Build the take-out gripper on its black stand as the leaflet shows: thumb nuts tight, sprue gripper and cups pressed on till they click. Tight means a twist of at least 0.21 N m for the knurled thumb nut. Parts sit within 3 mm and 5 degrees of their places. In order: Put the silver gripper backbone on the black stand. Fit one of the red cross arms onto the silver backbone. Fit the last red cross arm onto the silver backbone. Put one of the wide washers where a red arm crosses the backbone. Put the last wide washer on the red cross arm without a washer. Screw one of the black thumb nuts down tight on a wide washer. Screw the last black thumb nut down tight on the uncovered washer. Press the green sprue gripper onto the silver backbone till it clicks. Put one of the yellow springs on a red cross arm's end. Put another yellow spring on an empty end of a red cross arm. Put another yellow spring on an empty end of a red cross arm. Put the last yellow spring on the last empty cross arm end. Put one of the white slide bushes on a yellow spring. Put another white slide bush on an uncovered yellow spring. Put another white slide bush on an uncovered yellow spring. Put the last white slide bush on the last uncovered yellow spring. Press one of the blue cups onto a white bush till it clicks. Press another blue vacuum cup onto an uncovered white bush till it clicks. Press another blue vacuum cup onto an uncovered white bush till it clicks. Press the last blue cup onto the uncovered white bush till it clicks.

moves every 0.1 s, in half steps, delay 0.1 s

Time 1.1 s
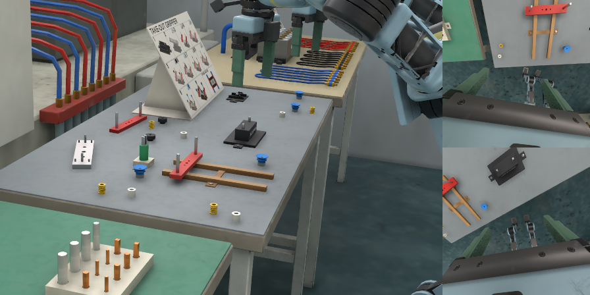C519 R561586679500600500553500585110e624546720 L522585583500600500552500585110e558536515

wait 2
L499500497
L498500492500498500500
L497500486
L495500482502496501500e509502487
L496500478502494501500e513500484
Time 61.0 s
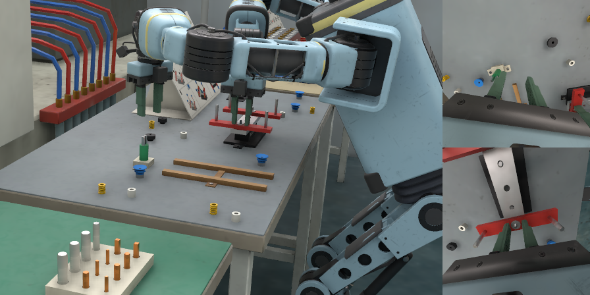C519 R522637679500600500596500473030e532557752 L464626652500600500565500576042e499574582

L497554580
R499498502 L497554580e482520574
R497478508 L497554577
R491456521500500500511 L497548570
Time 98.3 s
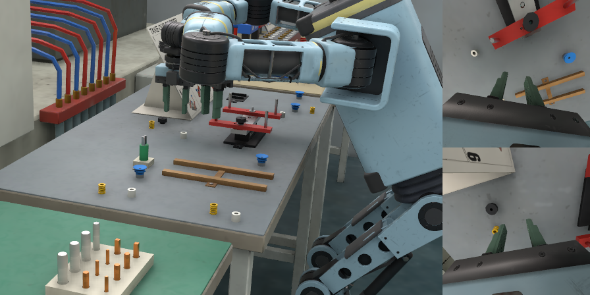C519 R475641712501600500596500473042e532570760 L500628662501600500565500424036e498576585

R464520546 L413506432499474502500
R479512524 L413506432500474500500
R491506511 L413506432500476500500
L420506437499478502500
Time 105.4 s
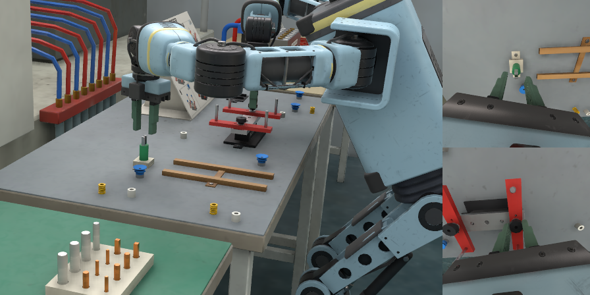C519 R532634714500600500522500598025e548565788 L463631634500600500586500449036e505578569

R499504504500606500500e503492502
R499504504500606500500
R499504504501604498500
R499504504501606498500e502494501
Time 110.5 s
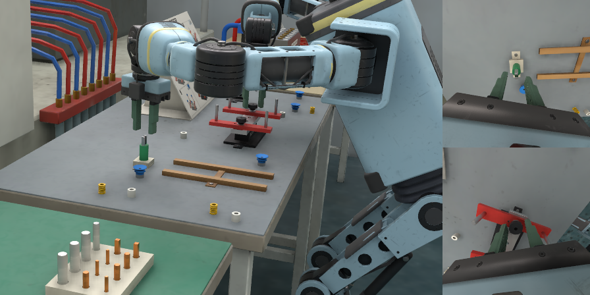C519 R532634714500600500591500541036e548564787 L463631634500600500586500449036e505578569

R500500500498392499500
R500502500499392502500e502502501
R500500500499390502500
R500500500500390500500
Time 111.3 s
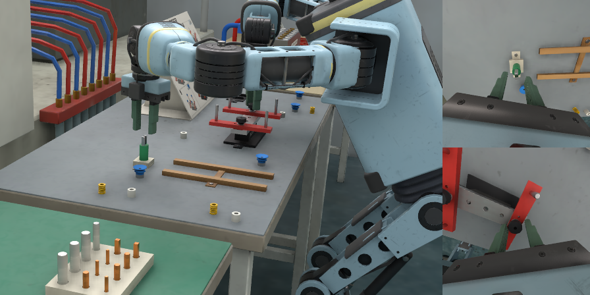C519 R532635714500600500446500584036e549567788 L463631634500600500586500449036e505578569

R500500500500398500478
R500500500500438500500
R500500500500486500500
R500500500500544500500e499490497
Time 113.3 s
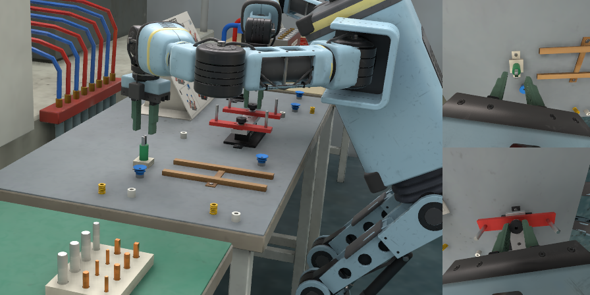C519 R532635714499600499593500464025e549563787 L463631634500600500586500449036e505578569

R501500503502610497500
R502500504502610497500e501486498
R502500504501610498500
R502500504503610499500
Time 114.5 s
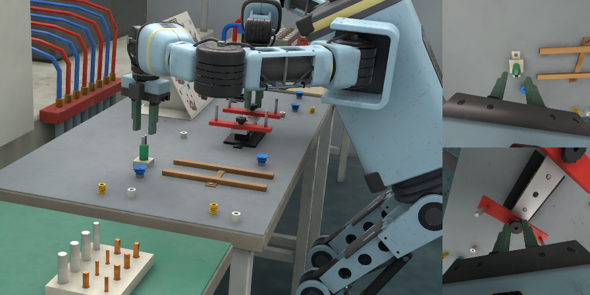C519 R532635714500600500409500458025e548558785 L463632634500600500586500449036e505578569

hold
R502500504500504500500
hold
hold
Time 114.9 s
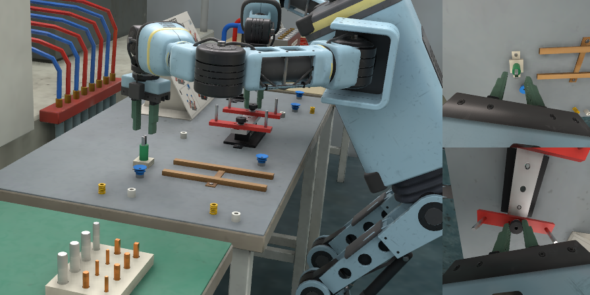C519 R532635714500600500401500486025e549558786 L463631634500600500586500449036e505578569

R500500500500500500500
hold
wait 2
R501500503500496500511
R499500504500488500500
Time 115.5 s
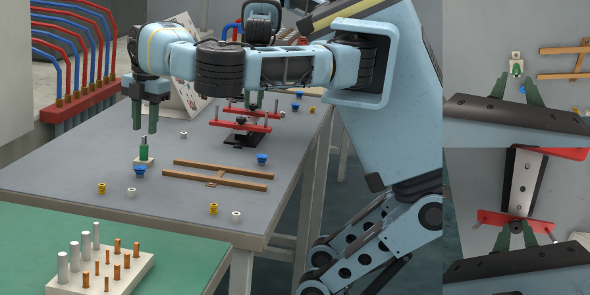C519 R532635714500600500401500487025e548558785 L463631634500600500586500449036e505578569

R499500504498450499500
R502500501498412499500
R501500498500394500500e497508498
R500500500500392500500
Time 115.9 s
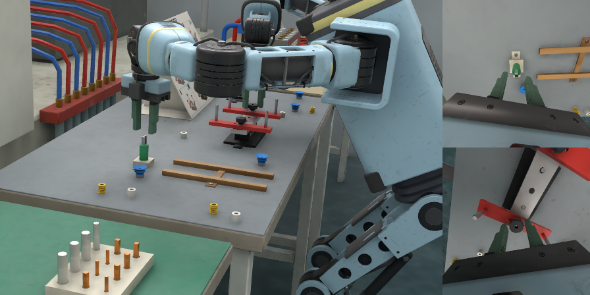C519 R532635714500600500412500453036e549560787 L463631634500600500586500449036e505578569

R500500500500390500500e499506502
R500500500499390502500
R500500500499390502500e500502500
R500500500499390502500
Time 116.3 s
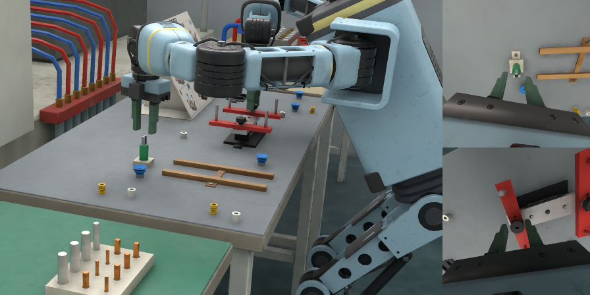C519 R532635714500600500474500404036e549561787 L463631634500600500586500449036e505578569

R500500500500390500500
R500500500500390500500e499508502
R500500500499390502500
R500500500497390501500e502504501
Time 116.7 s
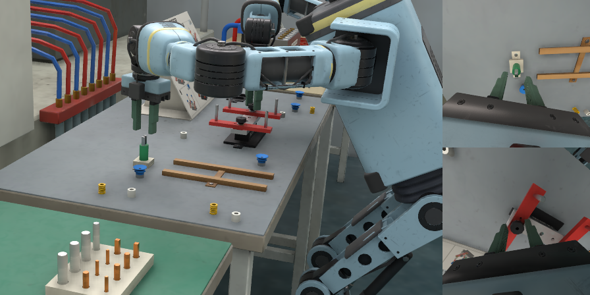C519 R532635714500600501553501415036e548562787 L463631634500600500586500449036e505578569

R500500500498390499500
R500500500500390500500
R500502500499390502500e500504500
R500500500499392502500
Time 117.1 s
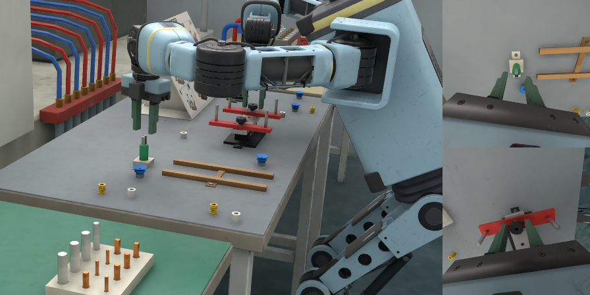C519 R532635714500600500600500491036e549564787 L463631634500600500586500449036e505578569

R500498500500390500500
R500500500500390500500e498508499
R500502500500392500500
R500500500500390500500e501500503
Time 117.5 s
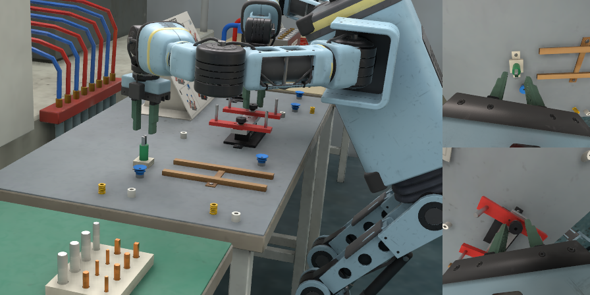C519 R532635714500600500581500558036e548565788 L463631634500600500586500449036e505578569

R500500500497390501500
R500500500497390501500
R500500500500392500500e499504502
R500500500500390500500
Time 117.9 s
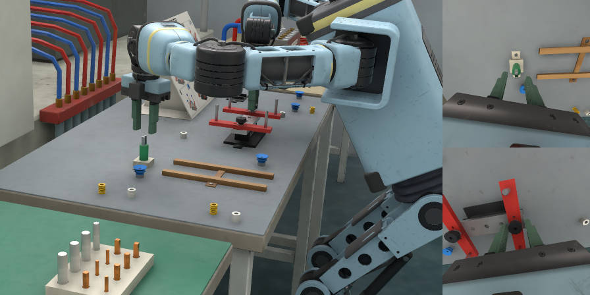C519 R532635714500600499513501599036e549567788 L463631634500600500586500449036e505578569

R500500500500390500500e498500496
R500500500499390502500
R500500500499390502500
R500500500500398500478e498502499
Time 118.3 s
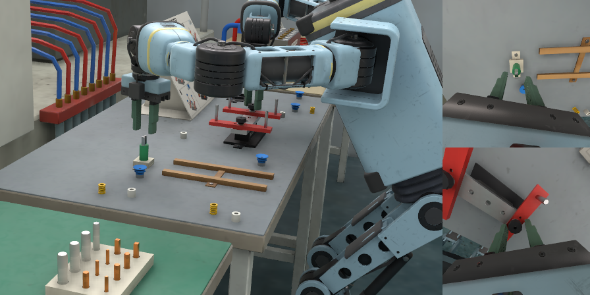C519 R532635714500600500437500577036e549567788 L463631634500600500586500449036e505578569

R500500500500438500500
R500500500500488500500
R500500500500544500500
R500500500500586500500
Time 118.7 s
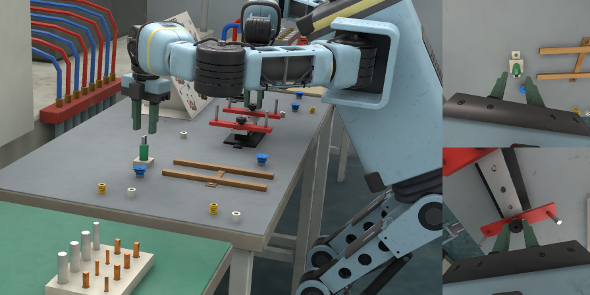C519 R532635714500600500409500541026e548567788 L463631634500600500586500449036e505578569

R500500500500606500500e502492501
R497500501501610498500
R497500501501610498500
R497500501501610498500e498494499
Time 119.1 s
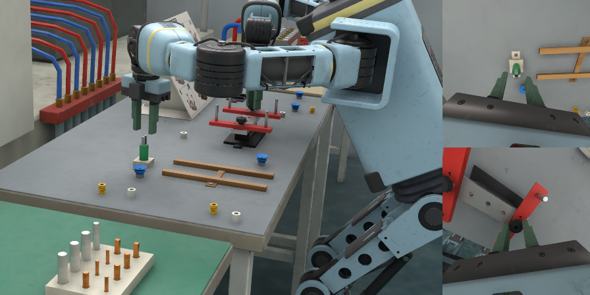C519 R532635714500600500468500595026e548567788 L463631634500600500586500449036e505578569

R498500503502610501500
R498500503503610499500
R497500505503610499500e499494497
R497500505503610499500
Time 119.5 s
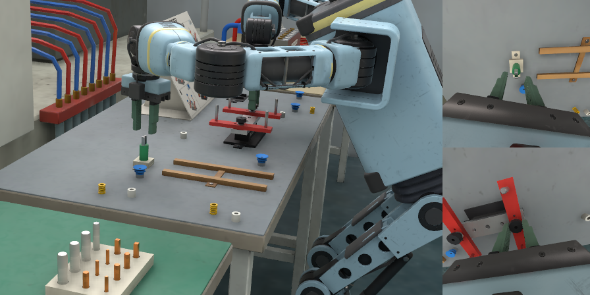C519 R532635713500600499547500588026e548566788 L463631634500600500586500449036e505577569

R497500505503610499500e502490501
R498500506503610499500
R498500506503610499500e501488498
R500500507503610499500
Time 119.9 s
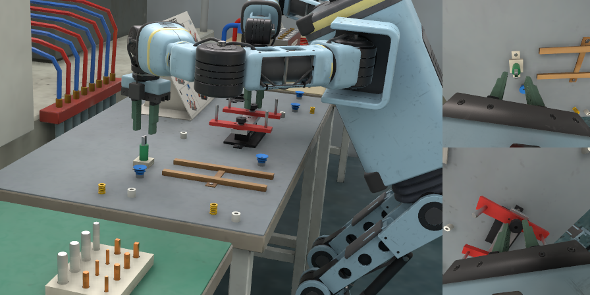C519 R532635713500600499597501526026e548564787 L463631634500600500586500449036e505578569

R500500507504608498500
R502500508504610498500e499494497
R501500506501610498500
R502500504501610498500e501490496
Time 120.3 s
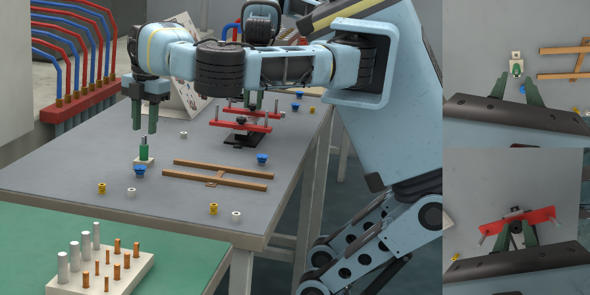C519 R532635714499600499590500456025e548564787 L463631634500600500586500449036e505577569

R502500504502610497500
R502500504502610497500
R502500504501610498500e503488499
R502500504501610498500
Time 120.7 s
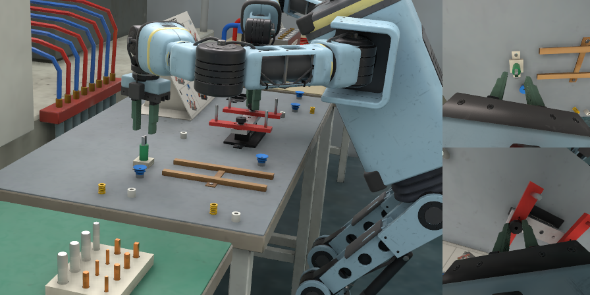C519 R531635714500600499529500404025e548563787 L463631634500600500586500449036e505577569

R502500504502608497500
R502500504502610497500
R502500504501610498500e501492498
R502500504501610498500
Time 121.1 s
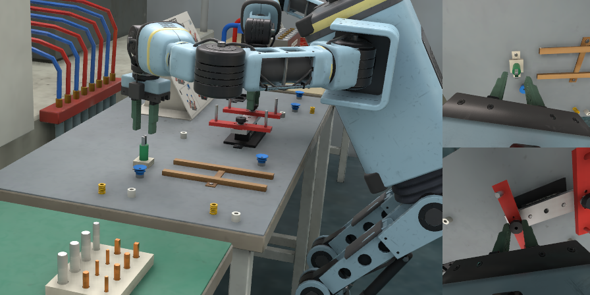C519 R531635714500600500450500413025e548561786 L463631634500600500586500449036e505578569

R502500504501610498500e503486499
R502500504501602498500
R501500503501564498500
hold
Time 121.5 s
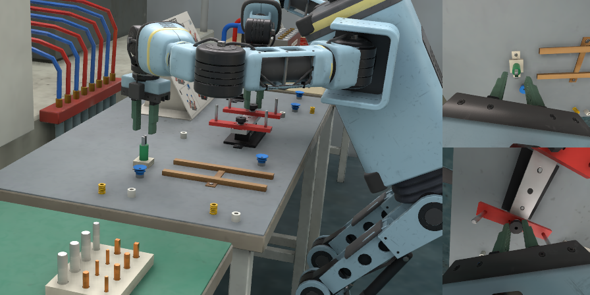C519 R532635714500600500403500474025e548559786 L463631634500600500586500449036e505578569

R501500503500504500500
hold
hold
R501500503498496499511
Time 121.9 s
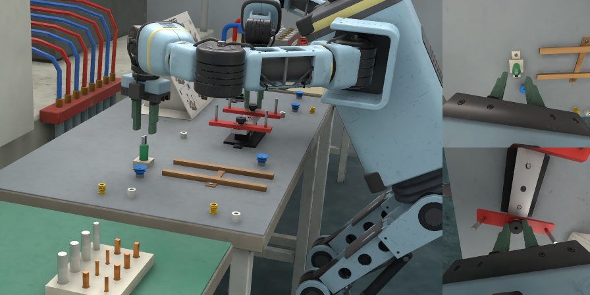C519 R532635714500600500401500485025e548559785 L463631634500600500586500449036e505578569

R501500503498488499500
R501500503500452500500
R502500501500412500500e501502503
R500500500500394500500
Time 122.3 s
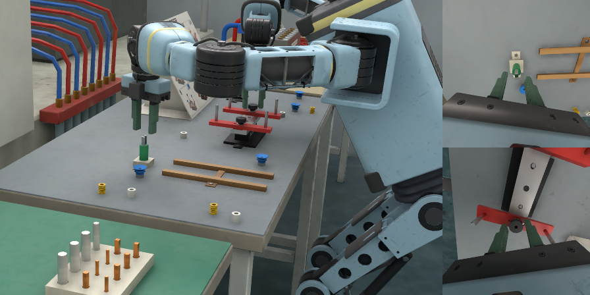C519 R532635714500600500405500470036e549559786 L463631634500600500586500449036e505578569

R500500500499390502500
R500500500497390501500e501510503
R500500500498392499500
R500500500500390500500e498502499
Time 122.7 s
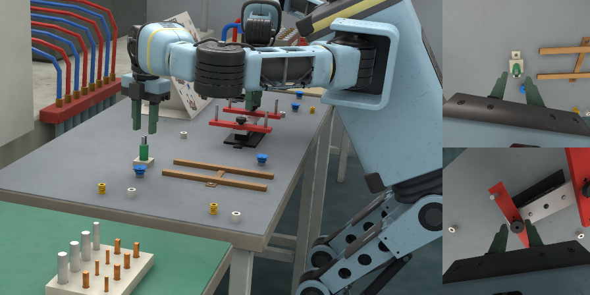C519 R532635714500600500456500410036e549561787 L463631634500600500586500449036e505578569

R500500500499390502500
R500500500499390502500
R500500500499390502500e500504500
R500500500499392502500
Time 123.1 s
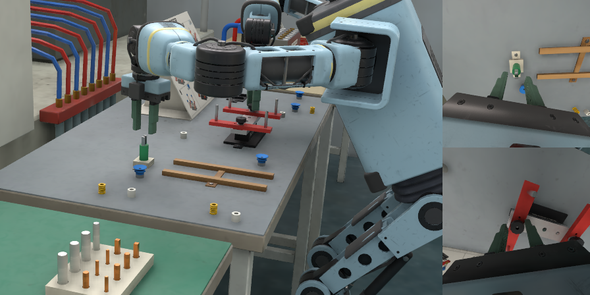C519 R532635714500600500545500411036e548562787 L463631634500600500586500449036e505578569

R500500500500392500500
R500500500500390500500e498506499
R500500500498392499500
R500500500498390499500
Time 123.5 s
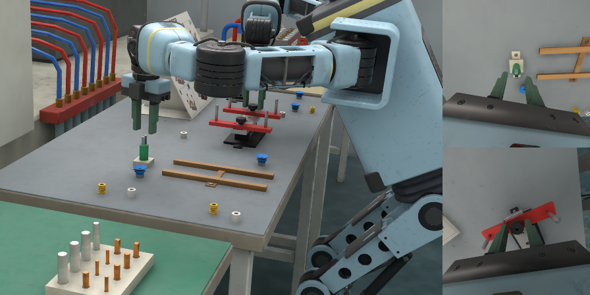C519 R532635714500600500592500462036e548563787 L463631634500600500586500449036e505577569

R500500500499390502500e502502504
R500500500499390502500
R500500500500390500500
R498500499500392500500e499502502
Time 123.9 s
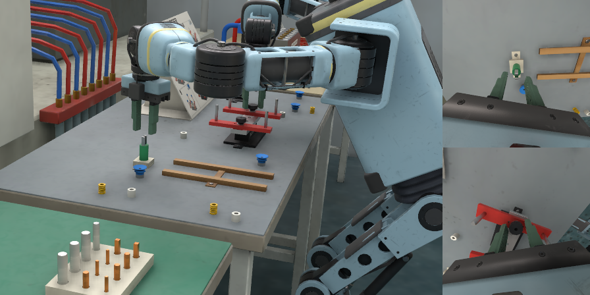C519 R532635714500600500586500550036e548565788 L463631634500600500586500449036e505578569

R500502500500392500500
R500500500499390502500
R500500500498390499500e499506502
R500500500500390500500
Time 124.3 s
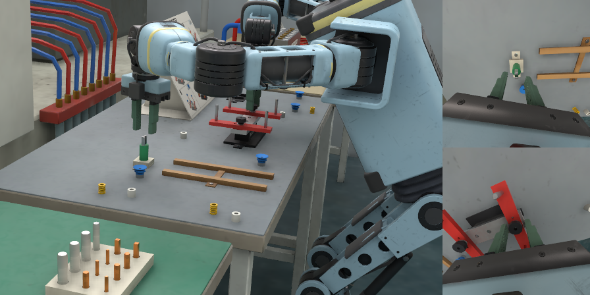C519 R532635714500600500533500595036e548566788 L463631634500600500586500449036e505578569

R501500498499390502500e501502503
R500500500499392502500
R500500500500390500500
R500500500500390500500e498502496
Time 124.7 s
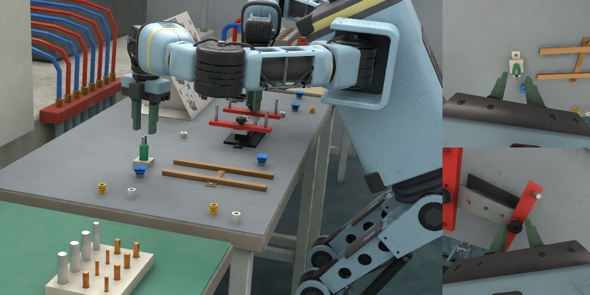C519 R532635714500600500453500588036e549567788 L463631634500600500586500449036e505578569

R500500500500398500478
R500500500500438500500
R500500500500488500500
R500500500500544500500
